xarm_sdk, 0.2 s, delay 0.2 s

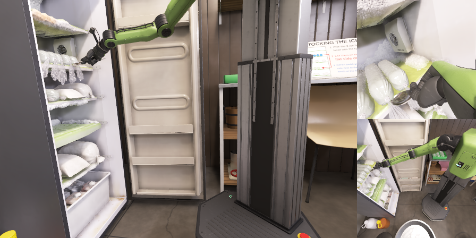R 478 -744 1012, 72 -29 -63, -34 -94 4, 0, tips 33 60 108, 19 43 115, 6 38 74, -10 38 58. Base. Camera 688 437 882, -57 -80 -19, -81 58 -5
arm.set_servo_cartesian([478.0, -743.6, 1011.8, 176.1, -50.7, -17.0])
arm.set_gripper_position(0)
arm.move_thumb(32.9, 59.8, 107.9)
arm.move_index(19.2, 42.8, 114.9)
arm.move_middle(6.0, 38.1, 73.6)
arm.move_ring(-9.9, 37.8, 58.1)
base.move(0.0, 0.0, 0.0)

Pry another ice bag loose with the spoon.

arm.set_servo_cartesian([484.7, -746.8, 1007.7, 177.3, -51.5, -17.3])
arm.move_thumb(24.2, 54.7, 112.3)
arm.move_index(19.2, 41.2, 114.0)
arm.move_middle(6.5, 37.8, 71.5)
